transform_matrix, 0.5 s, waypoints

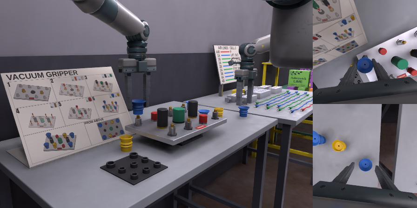R 418 -446 76, 0 0 -100, -14 -99 0, 80. L 548 170 140, 0 0 -100, -29 -96 0, 56. Base. Camera -118 797 340, 66 -72 -21, -74 -68 0
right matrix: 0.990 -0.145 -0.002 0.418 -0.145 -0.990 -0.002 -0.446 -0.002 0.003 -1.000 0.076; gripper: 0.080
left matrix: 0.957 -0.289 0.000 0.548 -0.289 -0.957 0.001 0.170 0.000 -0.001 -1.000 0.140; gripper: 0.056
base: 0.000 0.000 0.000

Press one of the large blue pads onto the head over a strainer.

right matrix: 0.989 -0.145 -0.002 0.418 -0.145 -0.989 -0.003 -0.446 -0.002 0.003 -1.000 0.076
left matrix: 0.957 -0.289 0.000 0.549 -0.289 -0.957 0.001 0.170 0.000 -0.001 -1.000 0.122; gripper: 0.047
